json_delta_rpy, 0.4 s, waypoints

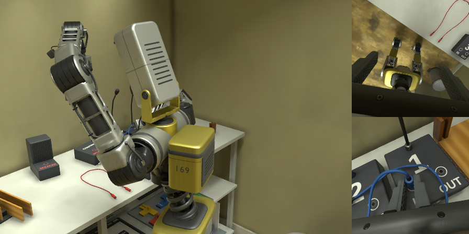R 505 -714 875, 63 -44 -64, -58 -82 0, 13. L 341 18 1322, 0 0 -100, 0 -100 0, 110. Base. Camera -415 1019 1688, 35 -87 -35, -93 -37 0

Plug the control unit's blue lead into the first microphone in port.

{"right": {"position": {"x": 0.7, "y": -1.2, "z": 0.1}, "rotation": {"roll": 0.1, "pitch": 0.4, "yaw": 0.0}, "grip": 0.26}, "left": {"position": {"x": 0.0, "y": -0.1, "z": -0.4}}}
